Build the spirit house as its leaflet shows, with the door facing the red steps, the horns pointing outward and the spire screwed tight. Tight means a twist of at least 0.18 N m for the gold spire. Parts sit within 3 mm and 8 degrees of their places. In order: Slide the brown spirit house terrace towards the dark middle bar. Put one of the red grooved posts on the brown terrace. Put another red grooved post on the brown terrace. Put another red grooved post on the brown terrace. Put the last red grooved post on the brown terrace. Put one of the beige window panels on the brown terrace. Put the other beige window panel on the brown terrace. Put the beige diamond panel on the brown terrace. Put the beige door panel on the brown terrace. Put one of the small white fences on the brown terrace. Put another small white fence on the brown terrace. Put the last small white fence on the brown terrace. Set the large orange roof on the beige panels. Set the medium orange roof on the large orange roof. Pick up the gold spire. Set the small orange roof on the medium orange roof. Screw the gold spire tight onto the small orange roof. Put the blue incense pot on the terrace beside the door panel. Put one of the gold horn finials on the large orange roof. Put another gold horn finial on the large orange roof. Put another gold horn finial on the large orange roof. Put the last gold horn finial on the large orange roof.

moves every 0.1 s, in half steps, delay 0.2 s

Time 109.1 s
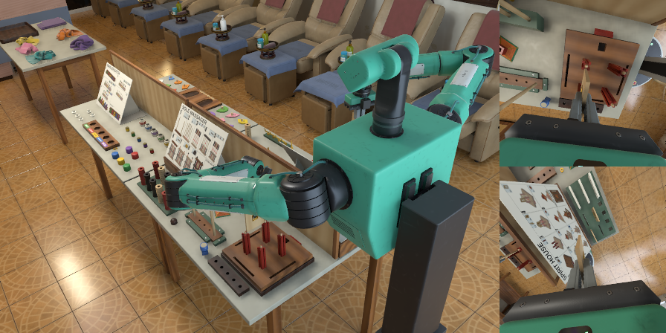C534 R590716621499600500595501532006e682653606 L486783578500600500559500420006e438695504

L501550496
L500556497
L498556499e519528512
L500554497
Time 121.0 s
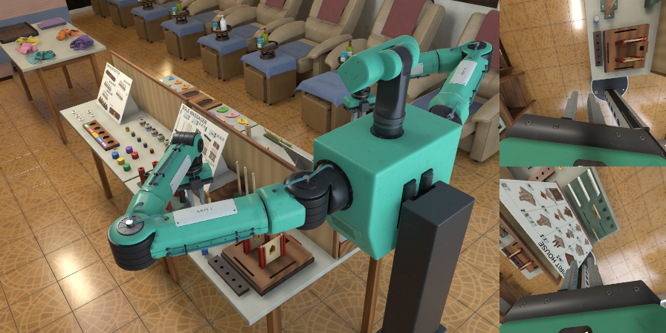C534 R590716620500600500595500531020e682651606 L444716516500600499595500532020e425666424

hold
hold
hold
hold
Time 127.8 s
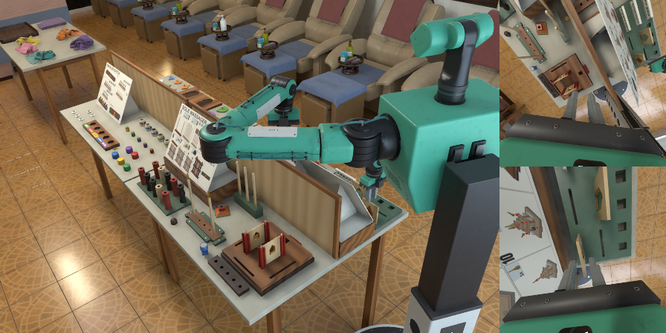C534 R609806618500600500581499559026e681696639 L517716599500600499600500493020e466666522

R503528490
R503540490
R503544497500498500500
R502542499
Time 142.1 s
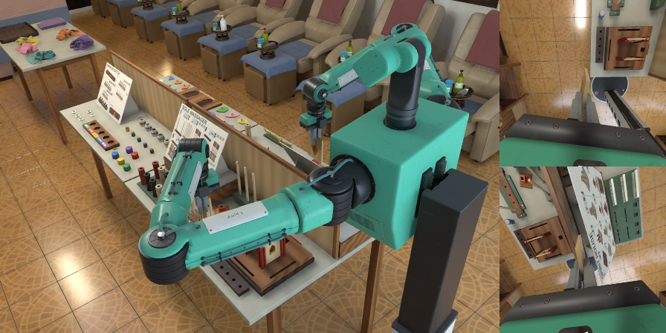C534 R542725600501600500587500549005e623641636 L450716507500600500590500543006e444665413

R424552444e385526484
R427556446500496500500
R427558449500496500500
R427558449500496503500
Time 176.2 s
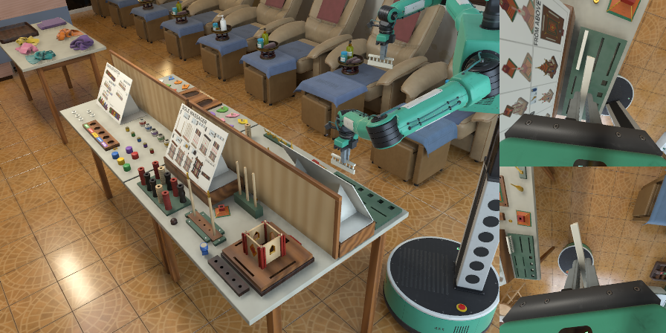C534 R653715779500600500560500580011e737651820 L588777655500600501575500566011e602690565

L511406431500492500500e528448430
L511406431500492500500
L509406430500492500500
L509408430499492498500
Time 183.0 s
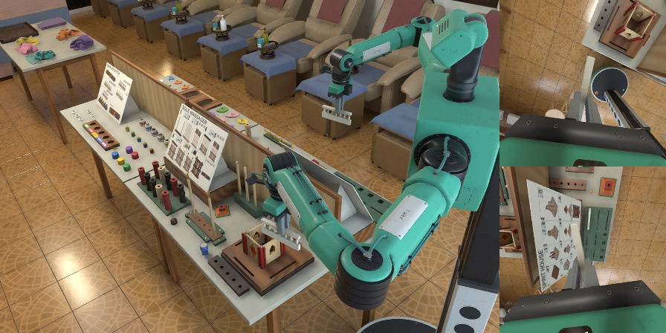C534 R567715642500600500564500577011e653651679 L499715475500600500564500577011e534665387

B529543498
B526539499
B523535499
B520530499
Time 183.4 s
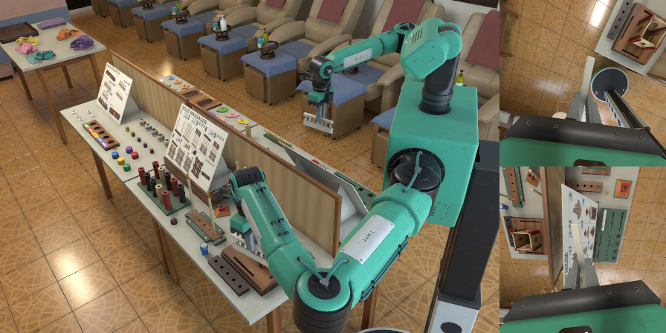C534 R549715629500600500564500577011e635651666 L480715462500600500564500577011e514665375

B516524499
B512518500
B509513500
B505507500
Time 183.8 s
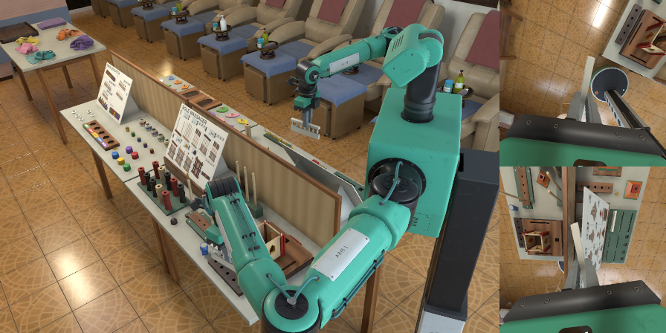C534 R539715622500600500564500577011e625651659 L470715456500600500564500577011e503665368

hold
hold
hold
hold
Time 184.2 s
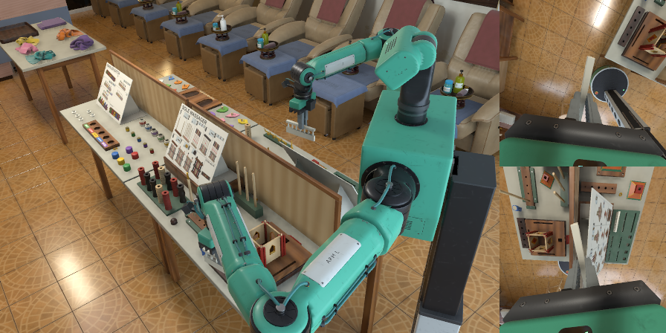C534 R537715621500600500564500577011e623651657 L468715454500600500564500576011e501665367

hold
hold
hold
hold
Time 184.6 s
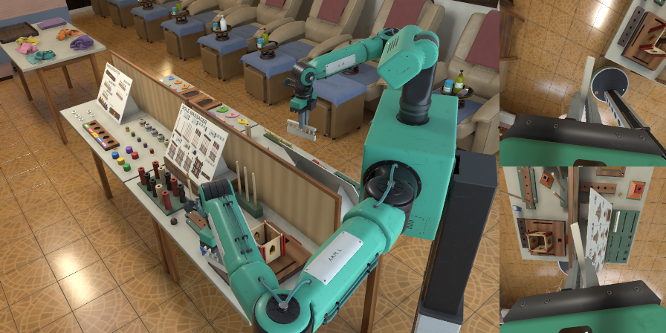C534 R537715621500600500564500577011e623651658 L468715455500600500564500577011e501665367

hold
R488514492500512500500
R472530483500526500500
R451550474500540500500
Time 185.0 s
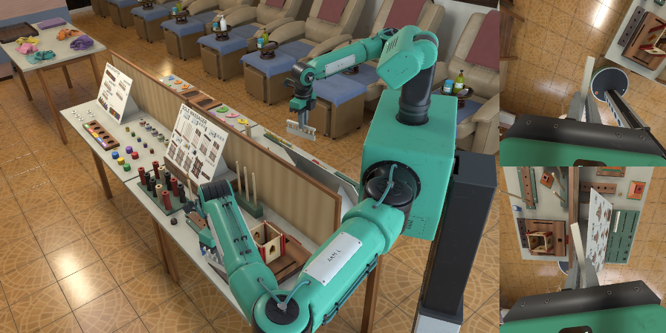C534 R537715621500600500565500576011e621651658 L468715455500600500564500576011e501665367

R438562468501550502500
R434570463501554502500e398490492
R436570463499556503500e396496487
R439572464499554503500
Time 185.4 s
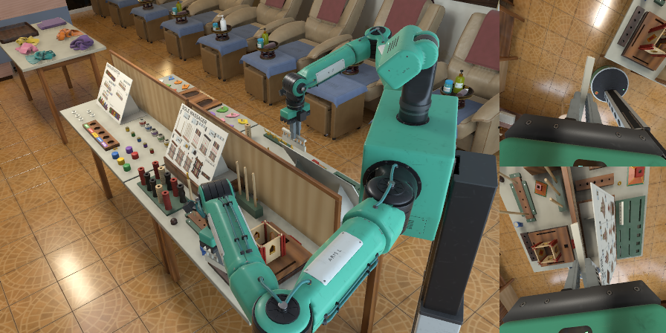C534 R524729614501600500588499548011e603648657 L468715455500600500564500576011e501665367

R441576465499552503500
R445580468501550502500
R445582470501546502500
R449586473501544502500e416538472
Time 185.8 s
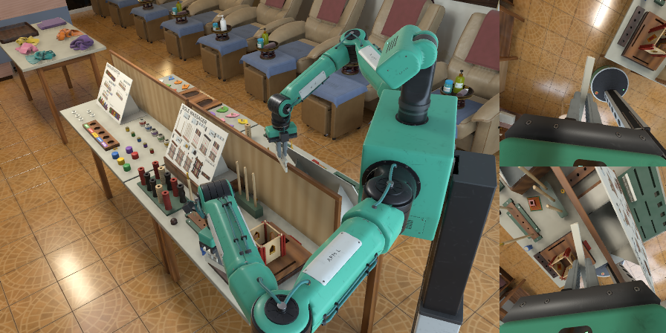C534 R512743608501600500599499516011e582652653 L468715455500600500564500576011e502665367

R451586472499542503500e422542470
R451586474499542503500e425550467
R451586472501544502500e428554464
R451586474501544502500e428558459
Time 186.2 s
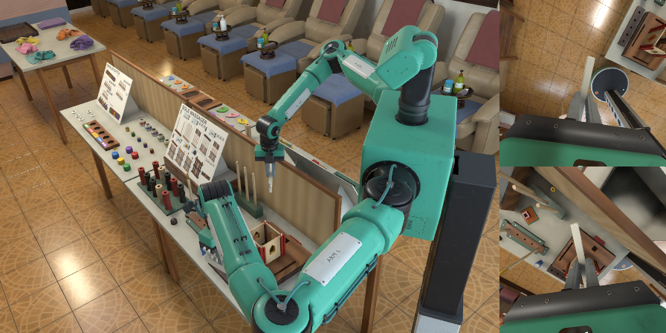C534 R501762602501600500599499484011e566661647 L468715455500600500564500576011e502665367

R449586473501542502500
R449584475501542502500
R451586474501544502500
R451586474499544503500
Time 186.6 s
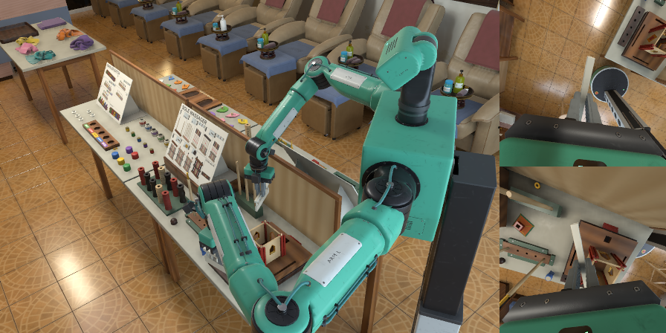C534 R489783595501600500587499450011e552674637 L468715454500600500564500577011e502666367

R451586474499542503500
R455586477501540502500
R462584480501536502500
R477566490501522502500e476554449
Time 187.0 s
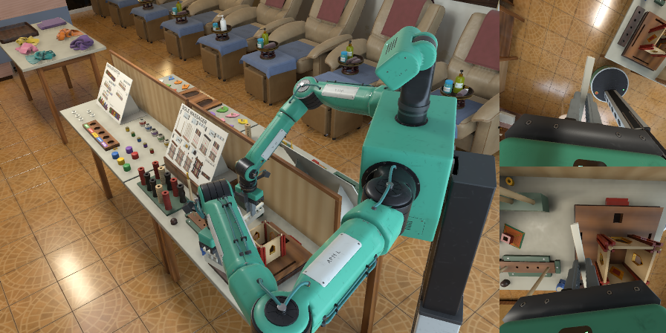C534 R479800590501600499570499428011e542689625 L468715454500600500564500577011e502666367

R490546497
R498522501
hold
hold
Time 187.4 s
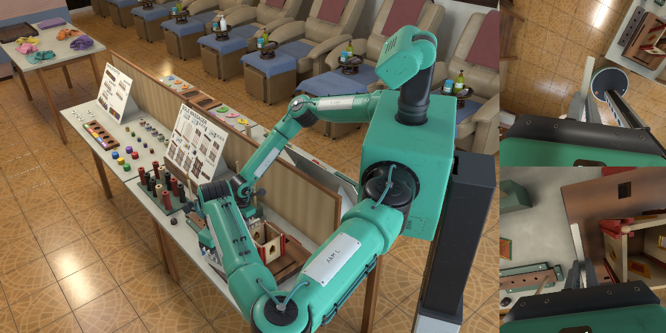C534 R474813587500600500559500420011e539698618 L468715454500600500564500577011e502665367

hold
R501506502498500501500
R501516502
R503520501499498503500
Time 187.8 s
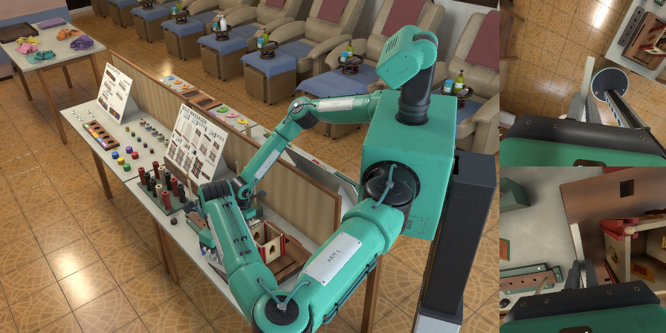C534 R474813587500600500560500420011e539698618 L468715454500600500564500577011e502665367

R503518501
R504518500
R503518501
R503516501
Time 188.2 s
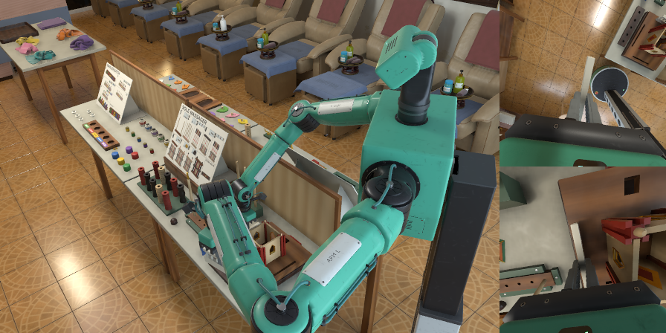C534 R474818588499600499560500420011e539701617 L468715454500600500564500577011e502665367

R503516501
hold
hold
hold
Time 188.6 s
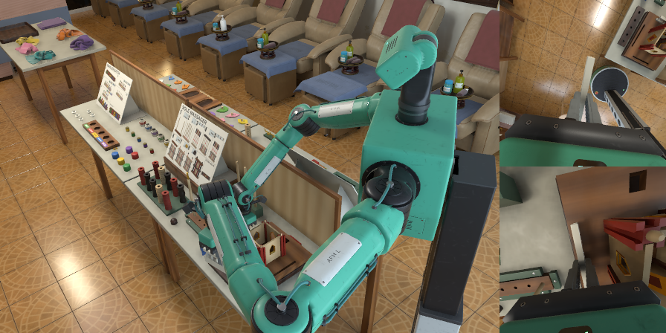C534 R474821588499600499560500420011e539704615 L468715454500600500564500576011e502665367

R501500502
hold
hold
hold
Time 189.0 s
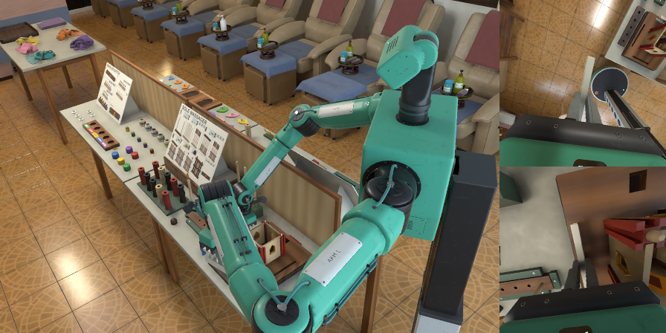C534 R474821588499600499560499420011e539704615 L468715454500600500564500576011e501665367

R503498501
hold
hold
hold
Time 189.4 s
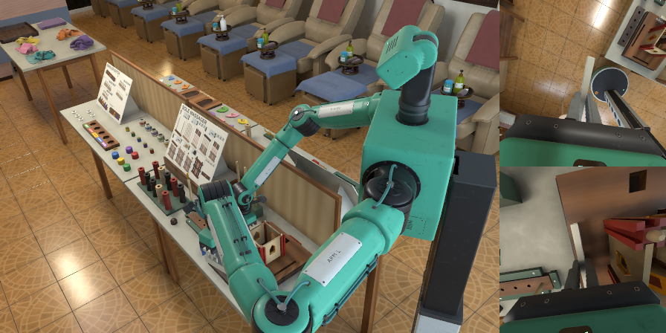C534 R474821588499600499560500420011e539703615 L468715454500600500564500577011e502665367

hold
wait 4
R503498501500500500515 L505514518
R503494501 L506532536500502500500
R503478501 L505552558500504500500
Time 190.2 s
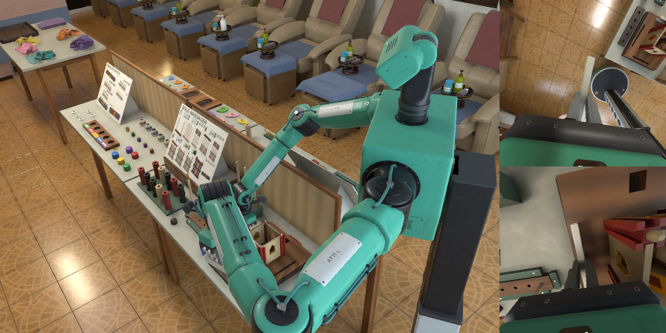C534 R474821588499600499560500420026e539703615 L468718457500600500565500576011e501665368

R503456501 L507564572500506500500
R505426502 L508570581500506500500
R508400503 L508572581501506502500
R516390509500490500500 L510572580501506502500e444526577
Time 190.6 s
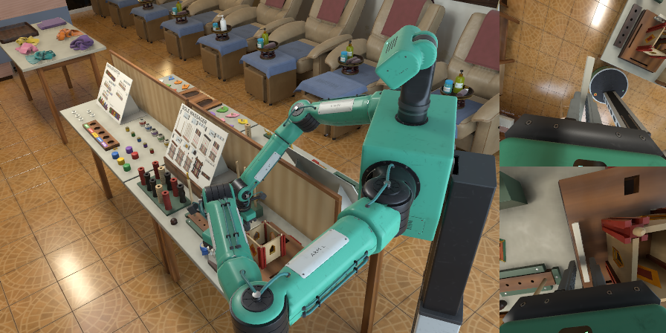C534 R474809588499600499560500420026e540697620 L468732472500600500568500574011e490669379

R532392516500478500500 L511572577
R548400524499464498500 L509572578501504502500
R560406533499452498500e550430558 L509572580500506500500
R568412536499444498500e558432557 L508572581500506500500
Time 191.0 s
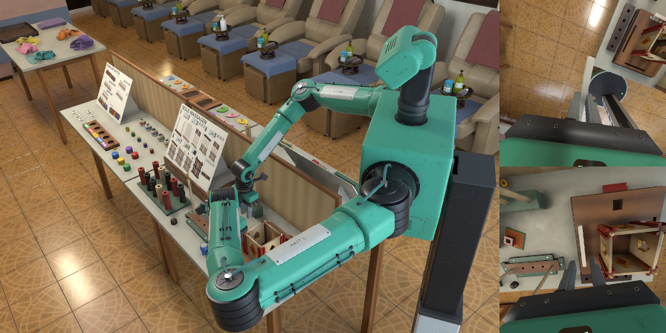C534 R480790591499600499571500430026e546680631 L469746486500600500570500572011e479676395

R568414536500444500500e561436552 L507572579503506501500
R569416535500444500500 L506572577503506501500
R569414535501444497500 L506572577
R570414537501444497500 L507572579501504502500
